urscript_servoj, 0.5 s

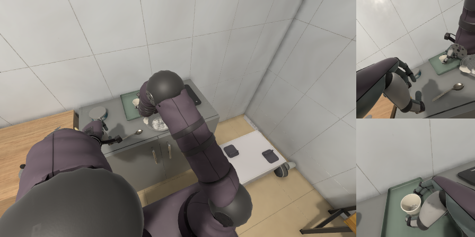R joints -32 54 -28 101 2 -25 63, 751 -59 31, 42 62 -67, 83 -56 0, 41, tips 15 12 139, 24 68 141, 6 68 140, -9 32 67, -22 32 60. L joints -95 47 -100 140 130 28 -104, 499 109 139, 38 -14 -91, -92 -10 -37, 13, tips 16 -21 122, 16 -63 122, 7 -35 80, -9 -33 70, -22 -32 62. Torso joints 453. Camera 43 -30 692, 58 -25 -77, -39 -92 0
servoj([-0.5567, 0.9473, -0.4871, 1.7701, 0.0415, -0.4374, 1.1078]) # right
rq_move(164) # right
set_thumb([0.015, 0.012, 0.139]) # right
set_index([0.024, 0.068, 0.141]) # right
set_middle([0.006, 0.068, 0.140]) # right
set_ring([-0.009, 0.032, 0.067]) # right
set_little([-0.022, 0.032, 0.060]) # right
servoj([-1.6598, 0.8134, -1.7437, 2.4471, 2.2632, 0.4859, -1.8076]) # left
rq_move(227) # left
set_thumb([0.016, -0.021, 0.122]) # left
set_index([0.016, -0.063, 0.122]) # left
set_middle([0.007, -0.035, 0.080]) # left
set_ring([-0.009, -0.033, 0.070]) # left
set_little([-0.022, -0.032, 0.062]) # left
set_torso([0.453])

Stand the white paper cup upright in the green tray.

servoj([-0.5559, 0.9460, -0.4869, 1.7723, 0.0403, -0.4379, 1.1075]) # right
rq_move(123) # right
set_thumb([0.015, 0.001, 0.139]) # right
set_index([0.024, 0.081, 0.141]) # right
set_middle([0.006, 0.080, 0.141]) # right
set_ring([-0.009, 0.032, 0.068]) # right
set_little([-0.022, 0.032, 0.061]) # right
rq_move(226) # left
set_middle([0.007, -0.035, 0.079]) # left
set_little([-0.022, -0.031, 0.062]) # left
